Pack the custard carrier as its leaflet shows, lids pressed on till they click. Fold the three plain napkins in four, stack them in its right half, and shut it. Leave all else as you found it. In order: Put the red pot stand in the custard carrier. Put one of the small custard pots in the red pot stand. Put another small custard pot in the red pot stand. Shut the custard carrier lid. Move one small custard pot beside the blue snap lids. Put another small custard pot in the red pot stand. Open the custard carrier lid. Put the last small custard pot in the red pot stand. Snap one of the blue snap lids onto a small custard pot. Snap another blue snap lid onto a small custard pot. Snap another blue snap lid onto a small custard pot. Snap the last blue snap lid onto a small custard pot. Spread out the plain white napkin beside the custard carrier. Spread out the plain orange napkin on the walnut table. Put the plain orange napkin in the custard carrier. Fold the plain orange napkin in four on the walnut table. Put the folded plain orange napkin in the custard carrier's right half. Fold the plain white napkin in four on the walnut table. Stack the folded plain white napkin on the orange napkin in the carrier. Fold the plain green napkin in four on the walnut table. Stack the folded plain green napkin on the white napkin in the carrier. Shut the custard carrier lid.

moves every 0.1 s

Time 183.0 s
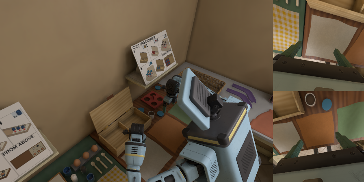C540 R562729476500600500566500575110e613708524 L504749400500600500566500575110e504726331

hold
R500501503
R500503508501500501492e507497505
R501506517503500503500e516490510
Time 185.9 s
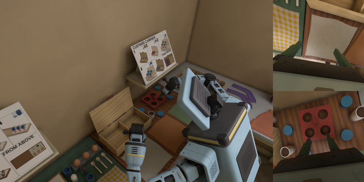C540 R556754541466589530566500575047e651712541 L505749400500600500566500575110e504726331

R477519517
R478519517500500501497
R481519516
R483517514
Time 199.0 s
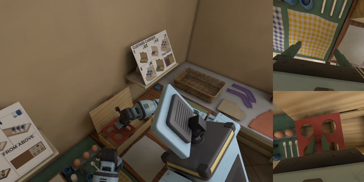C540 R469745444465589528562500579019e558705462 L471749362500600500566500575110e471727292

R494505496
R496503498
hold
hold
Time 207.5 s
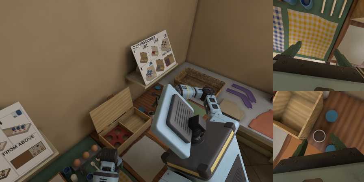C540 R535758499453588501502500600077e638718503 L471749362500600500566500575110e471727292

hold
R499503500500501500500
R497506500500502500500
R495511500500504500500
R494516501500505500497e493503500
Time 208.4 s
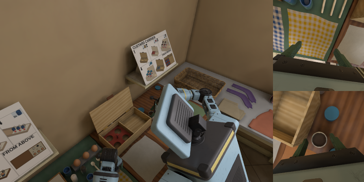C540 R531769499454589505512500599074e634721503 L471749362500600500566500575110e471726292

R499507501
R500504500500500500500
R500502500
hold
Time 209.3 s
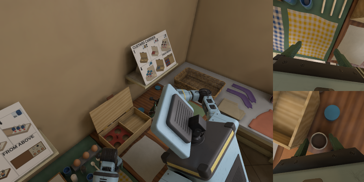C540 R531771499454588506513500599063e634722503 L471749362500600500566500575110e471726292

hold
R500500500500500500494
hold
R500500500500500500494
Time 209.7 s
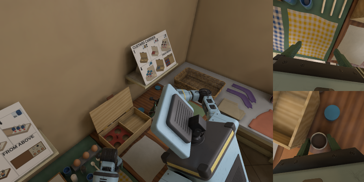C540 R531771499454588506513500599056e634722503 L471749362500600500566500575110e471726292

hold
R500500500500500500494
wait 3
R500498500
R501496500
R501492500
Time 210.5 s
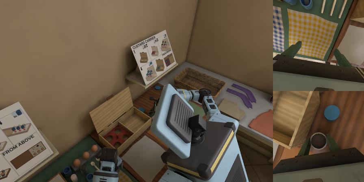C540 R531770499454588506513500599052e634722503 L471749362500600500566500575110e471726292

R502488500
R502485499
R503482499
R502478499
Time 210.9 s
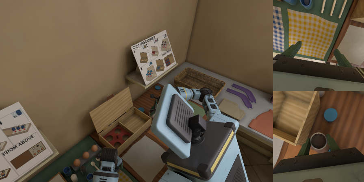C540 R532763499454588506513500599052e635719503 L471749362500600500566500575110e471726292

R502476499
R501475497
R499474496
R495476494
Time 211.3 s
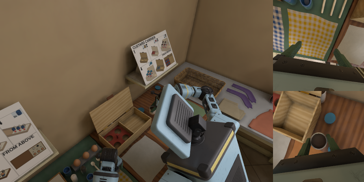C540 R532752497454588506513500599052e635716503 L471749362500600500566500575110e471726292

R490479492500499500500
R486482489e482488500
R482485486500498500500
R477490484
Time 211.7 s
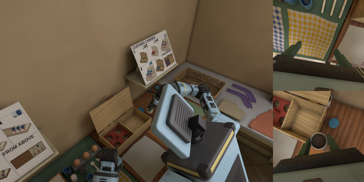C540 R525745492454589505511500599052e627711503 L471749362500600500566500575110e471727292

R473494482500498500500
R469496481500497501500
R468498480500497501500
R468499479500497500500
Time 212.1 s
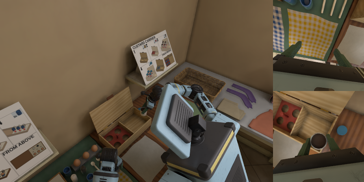C540 R512744483453588503507501600052e613710502 L471749362500600500566500575110e471727292

R468499479501497500500
R467499479501497500500
R467499479500497501500
R468499479500497501500e469496487
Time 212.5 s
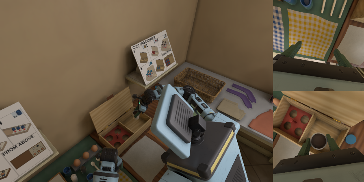C540 R497744474453588501502500600052e598710497 L471749362500600500566500575110e471727292

R468499480500497500500e470494485
R468499480500497500500
R468500480500497500500
R469502482500497500500
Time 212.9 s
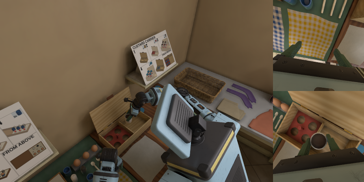C540 R483744465454589499497500600052e584708489 L471749362500600500566500575110e471726292

R470502484500498501500
R472504486500498501500
R474507489
R477510492
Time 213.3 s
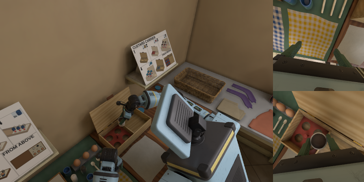C540 R471746459453588497495500600052e572709480 L471749362500600500566500575110e471726292

R481512494
R486515496500499500500
R490517497
R494518499
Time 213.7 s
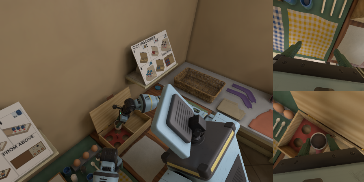C540 R465753457454589497494500600052e567712475 L471749362500600500566500575110e471726292

R497516499
R499514500
R499511500
R499507500
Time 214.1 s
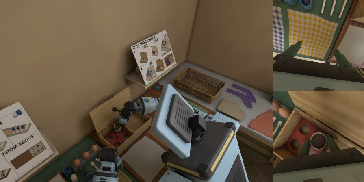C540 R464759457454588497494500600052e566716474 L471749362500600500566500575110e471726292

R500505500
hold
hold
hold
R500500500
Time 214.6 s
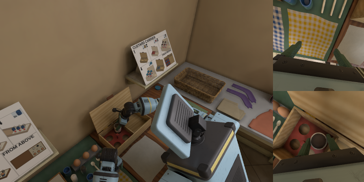C540 R464761457454588497494500600052e566717474 L471749362500600500566500575110e471726292

R501502499
R501503499
R501504499
R500504499
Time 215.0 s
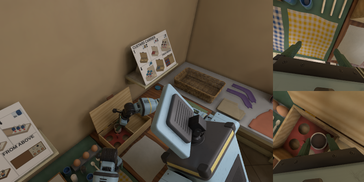C540 R465762457454589497494500600052e566717474 L471749362500600500566500575110e471726292

R500505500
R500504500
R500504500
R500504500
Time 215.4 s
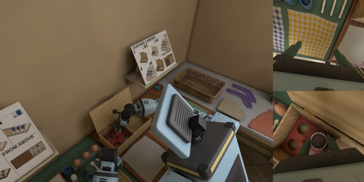C540 R464764457454589497494500600052e566718474 L471749362500600500566500575110e471726292

R500505499
R500505500
R501505500
R501505500
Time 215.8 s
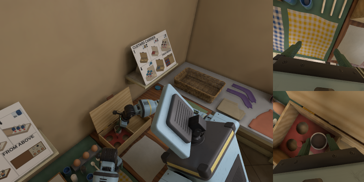C540 R465767456453588497494500600052e566720474 L471749362500600500566500575110e471726292

R500504500
R500504500
R500505500
R500504500
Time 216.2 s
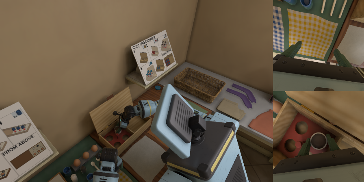C540 R464769456454588497494500600052e566721474 L471749362500600500566500575110e471726292

R500504500
hold
R500500500
hold
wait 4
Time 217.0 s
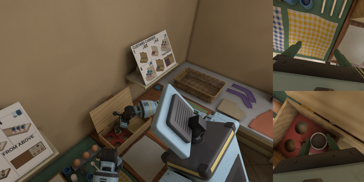C540 R464769457453588497494500600052e566721474 L471749362500600500566500575110e471726292

R500500500500500500514
R500500500500500500510
hold
hold
hold
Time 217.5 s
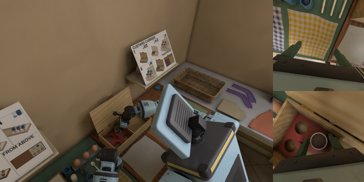C540 R464769456453588497494500600066e566721474 L471749362500600500566500575110e471726292

hold
hold
hold
R500497500
R501494500
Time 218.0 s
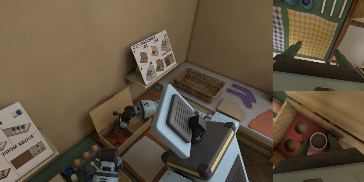C540 R465769456453588497494500600062e566721474 L471749362500600500566500575110e471726292

R501489500
R502484500
R506479501
R510477502500502500507
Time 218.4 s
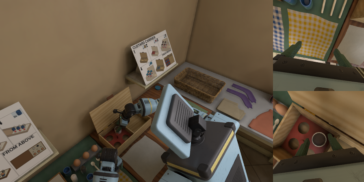C540 R466762457453588497494500600062e567717475 L471749362500600500566500575110e471726292

R517476503500504501500
R526476505500505501511
R533478509500507501500
R538482514500509501500
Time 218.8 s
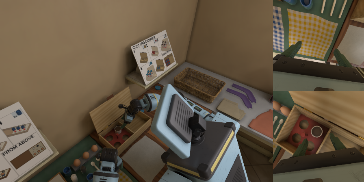C540 R475753459452588500500500600074e576712484 L471749362500600500566500575110e471726292

R540487519500510501500
R541493524500511501500
R541497528500511500500
R540499529500511500503
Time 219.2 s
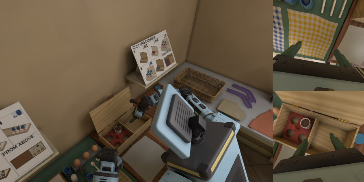C540 R494748469451587509518500598074e593710494 L471749362500600500566500575110e471726292

R540500530500512500500
R540501530500512500500
R540501531500512500500
R540500531500511500500
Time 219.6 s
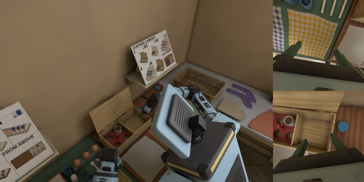C540 R512748483453586518536500593077e610710501 L471749362500600500566500575110e471726292

R540500530500511500500e541498507
R540500530500512500500
R540500531500512500500
R539502532501511500500
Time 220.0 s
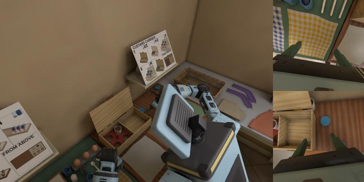C540 R530747497456586526552500586077e628710503 L471749362500600500566500575110e471726292

R536503534501511501500
R534503536500512501500
R531504538500512500500
R530505540501512500500
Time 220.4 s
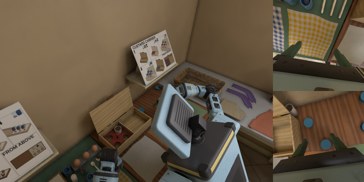C540 R545749513461585534566500575077e643713502 L471749362500600500566500575110e471726292

R529505541501512500500e523500495
R529505541501512500500
R529506541501512500500
R529507541501511500500
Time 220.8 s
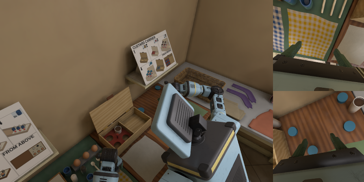C540 R558751531467585542579500562077e653713500 L471749362500600500566500575110e471726292

R529505541501511501500
R529505541501512501500
R526506540501511500500
R523506539501510500500
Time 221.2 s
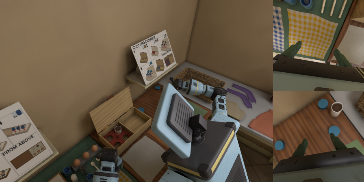C540 R570754550474584548588500547077e658715499 L471749362500600500566500575110e471726292

R519506537500509500500
R514507535500507500500
R508508533501506500500e490498504
R505508532501505500500e486499505
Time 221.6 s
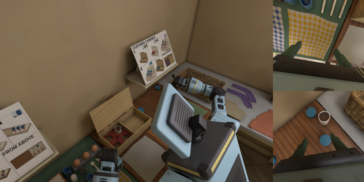C540 R577757566480584551593500537077e655715499 L471749362500600500566500575110e471726292

R504507532500504500500
R504508531500504500500
R503508527501504500500
R502506523501503500500
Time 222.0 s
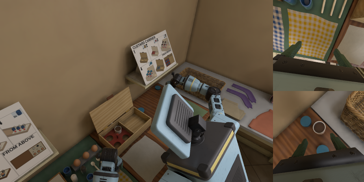C540 R578761579483584552595500531077e648716501 L471748362500600500566500575110e471727292

R502504516
R502503510500501500500
R501501505
hold
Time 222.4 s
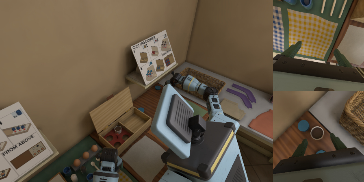C540 R579762584484584552596500529077e644717502 L471749362500600500566500575110e471727292

hold
R499501502
R498504504500501500497
R496508507
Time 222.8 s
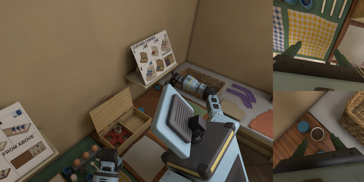C540 R578763585484584552596500529076e643717502 L471749362500600500566500575110e471727292

R496510511
R496512512
R496513512
R496511510
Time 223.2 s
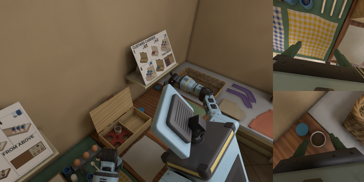C540 R576769591484584552596500528074e636719503 L471749362500600500566500575110e471727292

R497508506
R499505503
R500503502
hold
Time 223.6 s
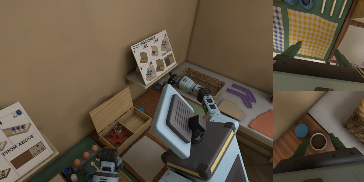C540 R576771592484584552596500528074e633720503 L471749362500600500566500575110e471727292

R500501501
R500500501
hold
R500499500501500500494
hold
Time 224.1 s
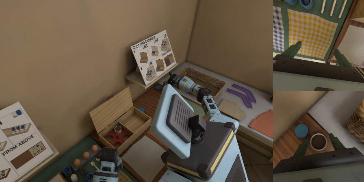C540 R576771592484584552596500528072e633720503 L471749362500600500566500575110e471727292

R500500500500500500494
hold
R500500500500500500494
hold
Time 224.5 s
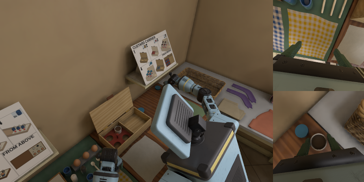C540 R576771592484584553596500528056e633720503 L471749362500600500566500575110e471727292

R500500500500500500494
hold
R500500500500500500494
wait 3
R500499499
R500497499
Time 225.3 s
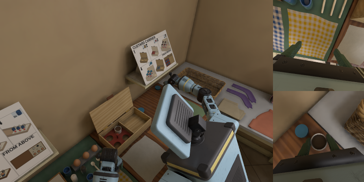C540 R576771592485584553596500528052e634720503 L471749362500600500566500575110e471727292

R501494499
R501492498
R501490494
R500488490500499500500
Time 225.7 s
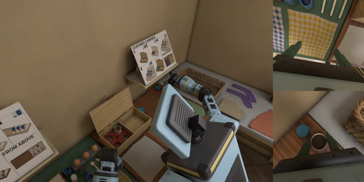C540 R576768591484583553596500528052e636719503 L471749362500600500566500575110e471727292

R500488485500498500500
R501488481499498500500
R501489476499497500500
R500491472500496500500
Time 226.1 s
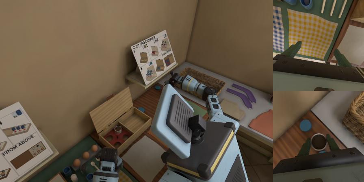C540 R576762582483584552595500532052e644717502 L471749362500600500566500575110e471727292

R500492468500496500500
R500492465499495500500
R497492464499495501500
R495492465499494500500
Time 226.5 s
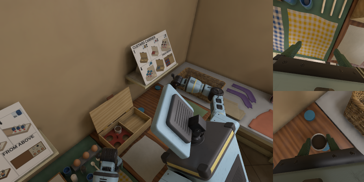C540 R576759568479584550592500538052e654716500 L471749362500600500566500575110e471727292

R492492465499493500500
R489491465500493500500e509494497
R486491465500493500500
R483491466499492500500
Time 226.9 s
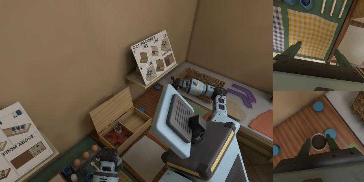C540 R572755552474584548588500548052e659714498 L471748362500600500566500575110e471726292

R480492466499491500500
R479491466500491500500
R478490465500491500500
R478490465500490500500
